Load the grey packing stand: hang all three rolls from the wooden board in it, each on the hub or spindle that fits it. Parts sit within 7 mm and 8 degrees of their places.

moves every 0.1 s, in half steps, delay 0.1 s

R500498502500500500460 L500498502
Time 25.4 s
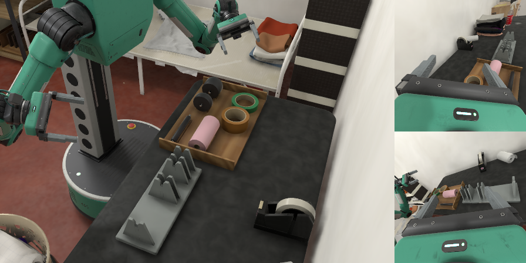C542 R426676452597524508500533406110e340730502 L544675555521520404408536487110e516733667

R505500508498498502460 L500506504504500500500
R512504519494496503460 L502516504508502503500
R527512536485490507460 L507532507518504505500
R542520552479486512460 L511550511528506506500
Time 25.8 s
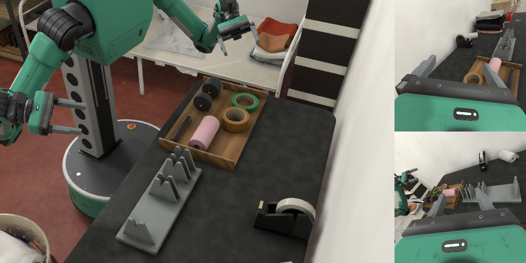C542 R428677454596526510501530405060e340730502 L544678555520524405407535489110e517733668

R552524550477484516476 L513562513532506507500
R555528541475482516500 L513566513533508509500
R558530529475480516500 L513566513535508509500
R561530519475480516500 L513566513537508509500
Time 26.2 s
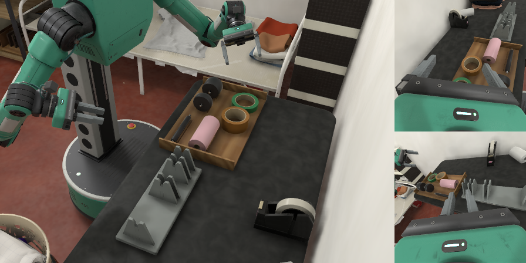C542 R438682463592537515510515402026e339728498 L547690557514545412405532501110e522727672

R565528517475480516500 L513564513537506509500
R571528520475482516500 L513564515535506509500e523480490
R578526526473482516500 L513564517535508509500
R584524533475482516500 L513564517535508509500
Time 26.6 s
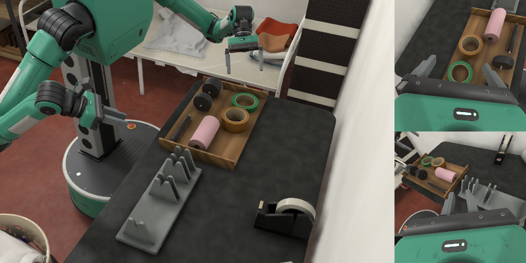C542 R453689467583552520524498403026e341719484 L550705560506568427404523514110e527721672

R583522539477484516500 L513562517535506509500
R581522545477484512500 L511560515533506509500
R574518548479484510500 L509558515529506508500
R562516549481488510500e577458438 L509556513526506506500
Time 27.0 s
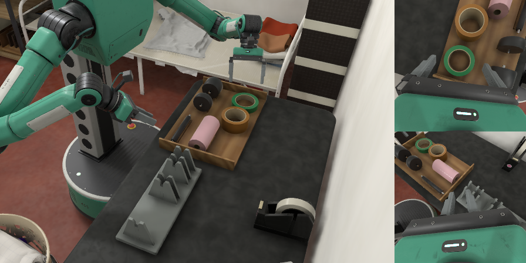C542 R472695476573565520538484409026e350703464 L553719563497585447403511524110e532717670

R556514551483490511500e599510464 L509552513524506506500
R559514561483488511500e624538478 L507544511520504504500
R564514571481486510500e641542488 L505534508514502503500
R560514579479484510500e645538498 L502520506508500503500
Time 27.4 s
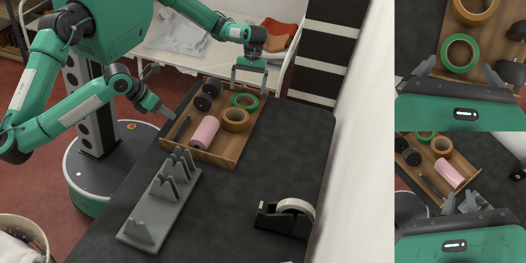C542 R488700489564575516550475417026e371701454 L555732565491593465404501529110e534716666

R551514586479484512500
R541516592479486512500
R535518593479484512500
R524520594479484514500
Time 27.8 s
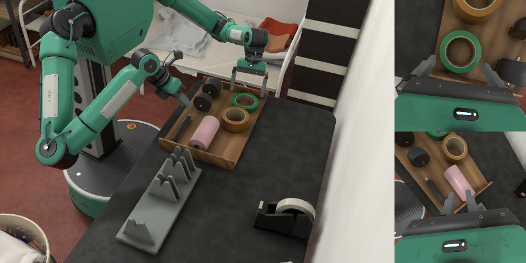C542 R499705508555583510562468429026e402708456 L555734566490594467404500529110e534716666

R512520593477484516500e617482522
R503518591477482516500e606448505
R493518586477480516500e600428500
R492526576477482516500e596428508
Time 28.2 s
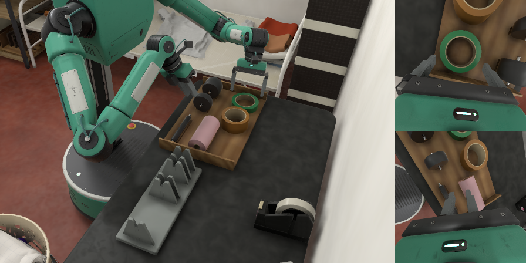C542 R501709528544590501575464444026e428704460 L555734566490594467404500529110e534716666

R497532566477484514500e589436517
R510542555481484512500e576444522
R520550544485486513500e564450521
R520544530489490509500e549456518
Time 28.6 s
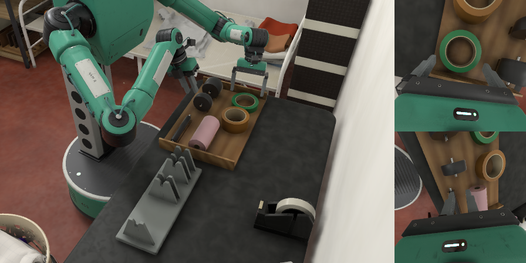C542 R502716541536593492584464459026e448689464 L555734566490594467404500529110e534716666

R512528519494494505500e529474512
R505512510
R500504504500498500500
R498500500
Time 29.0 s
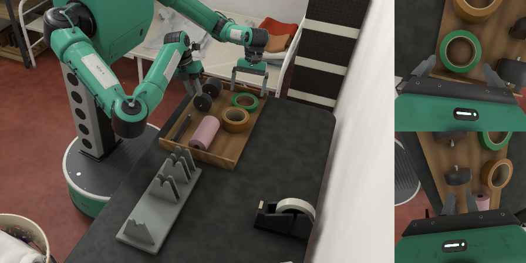C542 R506723546532594487587466465026e456683467 L555734566490594467404500529110e534716666

R498498500500500500500
hold
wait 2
R496496500 L496496500
hold
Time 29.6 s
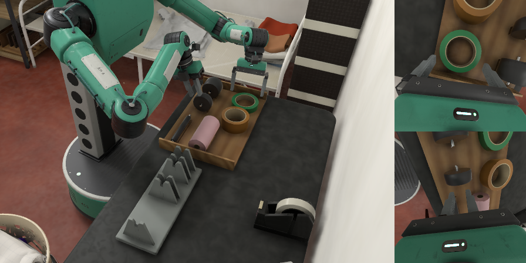C542 R506723546532594487587466465026e456683467 L555734566490594467404500529110e534716666

hold
hold
R502508498500502500500 L498508498
R504520498 L498520496
R508534497500502500500 L497532492
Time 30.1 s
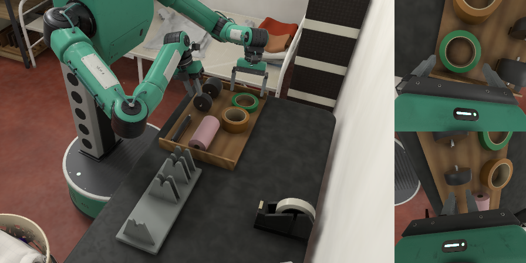C542 R505723546532594487587466465026e456684467 L555733566490594467404500529110e534716666

R512542497 L495538486e487518487
R514544497 L494530479
R514540497 L492518477
R512532497 L492508479
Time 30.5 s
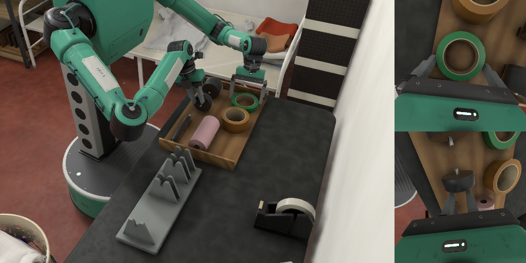C542 R508733545531594487587466464026e455688468 L555742563490594467404500529110e531720664

R506524500 L493502485
R504514500
R502506500
R500502500 L498498500
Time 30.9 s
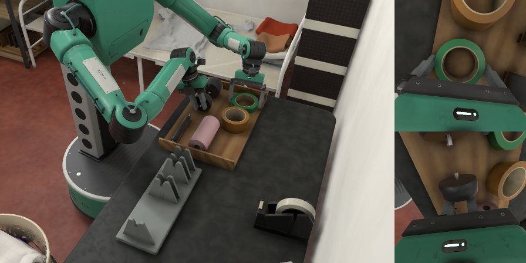C542 R511739545531594487587466464026e454690469 L554743559490594467404500529110e531720661

hold
hold
hold
R498498500500502500474 L498498500500500500460
L498498500500500500460
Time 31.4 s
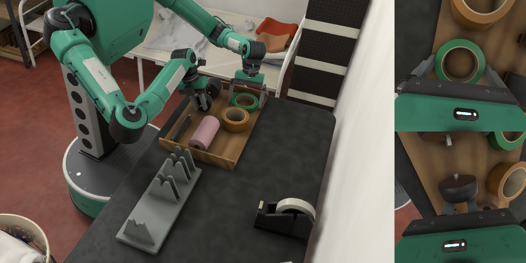C542 R511739545531594487587466464026e454691469 L554743559490594467404500529110e531720661

L498498500500500500460
L498498500500500498490
L498492500500500500490
L498484500498500500490
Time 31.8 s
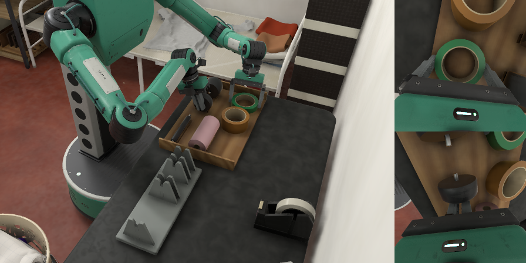C542 R511739545531594487587466463007e454691469 L554743559490594467404500529107e531720661

L498466498492500501500
L498442498484500505500
L496428496475500508500
L495426494469500508500e493506509
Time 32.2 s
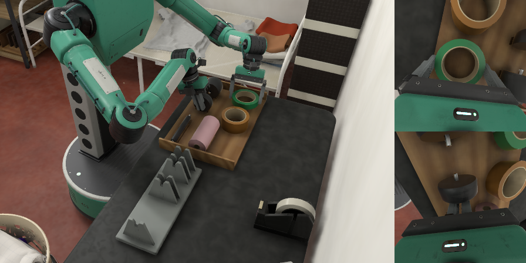C542 R511739545531594487587466463007e454691469 L554736559488591461404500529107e532719662

L495434492465500509500
L495450490465500511500
L495462490465498511500
L495468492463498509500
